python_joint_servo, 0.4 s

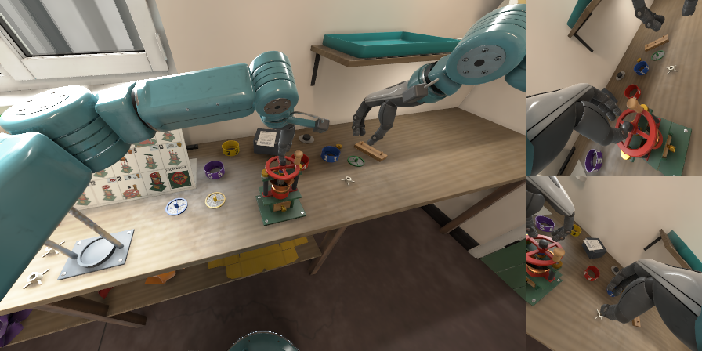R joints 129 58 -106 107 86 -64 37, 546 -256 285, 0 0 -100, 97 25 0, 28, tips 15 25 124, 24 69 125, 6 68 125. L joints 105 8 -84 89 61 -82 66, 546 -54 236, 1 2 -100, -96 27 0, 26, tips 15 -26 125, 23 -67 125, 7 -68 125. Torso joints 266. Base. Head 0 45. Camera 166 0 523, 71 0 -71, 0 -100 0
right.servo_j([2.255, 1.013, -1.855, 1.865, 1.506, -1.110, 0.642])
right.gripper.move(0.028)
right.move_thumb(0.015, 0.025, 0.124)
right.move_index(0.024, 0.069, 0.125)
right.move_middle(0.006, 0.068, 0.125)
left.servo_j([1.829, 0.141, -1.470, 1.552, 1.069, -1.430, 1.153])
left.gripper.move(0.026)
left.move_thumb(0.015, -0.026, 0.125)
left.move_index(0.023, -0.067, 0.125)
left.move_middle(0.007, -0.068, 0.125)
torso.move(0.266)
base.move(0.000, 0.000, 0.000)
head.move(0.001, 0.785)

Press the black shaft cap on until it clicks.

left.servo_j([1.859, 0.139, -1.470, 1.542, 1.100, -1.433, 1.146])
left.move_thumb(0.015, -0.027, 0.125)
